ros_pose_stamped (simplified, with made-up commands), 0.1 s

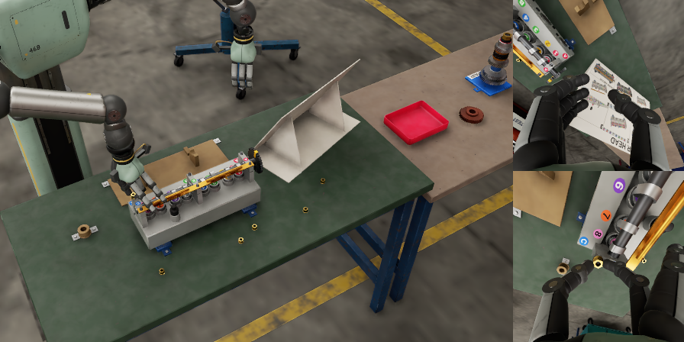R 571 -58 164, 0 1 -100, 97 24 1, 11, tips 0 -16 145, 23 98 134, 0 13 146, -23 97 134. L 559 414 318, 1 -1 -100, -60 80 -1, 28, tips 0 24 145, 23 -22 146, 0 -22 146, -23 -23 147. Base. Camera 1643 -614 1438, -49 49 -72, 71 71 0
right_pose: {position: {x: 0.5711, y: -0.0578, z: 0.1639}, orientation: {x: -0.616, y: -0.788, z: -0.005, w: 0.002}}
right_gripper: {position: 0.0114}
right_thumb: {thumb_x: 0.0000, thumb_y: -0.0158, thumb_z: 0.1447}
right_index: {index_x: 0.0230, index_y: 0.0975, index_z: 0.1337}
right_middle: {middle_x: 0.0000, middle_y: 0.0133, middle_z: 0.1465}
right_ring: {ring_x: -0.0230, ring_y: 0.0970, ring_z: 0.1341}
left_pose: {position: {x: 0.5586, y: 0.4145, z: 0.3182}, orientation: {x: -0.319, y: 0.948, z: -0.005, w: 0.004}}
left_gripper: {position: 0.0284}
left_thumb: {thumb_x: 0.0000, thumb_y: 0.0239, thumb_z: 0.1448}
left_index: {index_x: 0.0230, index_y: -0.0221, index_z: 0.1464}
left_middle: {middle_x: 0.0000, middle_y: -0.0222, middle_z: 0.1462}
left_ring: {ring_x: -0.0230, ring_y: -0.0226, ring_z: 0.1466}
base: {forward: 0.0000, left: 0.0000, turn_left: 0.000}

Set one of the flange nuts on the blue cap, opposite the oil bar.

right_pose: {position: {x: 0.5710, y: -0.0572, z: 0.1645}, orientation: {x: -0.472, y: -0.882, z: -0.006, w: 0.003}}
right_gripper: {position: 0.0124}
right_thumb: {thumb_x: 0.0000, thumb_y: -0.0164, thumb_z: 0.1447}
right_index: {index_x: 0.0230, index_y: 0.0966, index_z: 0.1354}
right_middle: {middle_x: 0.0000, middle_y: 0.0130, middle_z: 0.1462}
right_ring: {ring_x: -0.0230, ring_y: 0.0985, ring_z: 0.1320}
left_pose: {position: {x: 0.5586, y: 0.4143, z: 0.3180}, orientation: {x: -0.319, y: 0.948, z: -0.005, w: 0.003}}
left_gripper: {position: 0.0288}
left_thumb: {thumb_x: 0.0000, thumb_y: 0.0236, thumb_z: 0.1445}
left_index: {index_x: 0.0230, index_y: -0.0219, index_z: 0.1463}
left_middle: {middle_x: 0.0000, middle_y: -0.0231, middle_z: 0.1462}
left_ring: {ring_x: -0.0230, ring_y: -0.0227, ring_z: 0.1465}
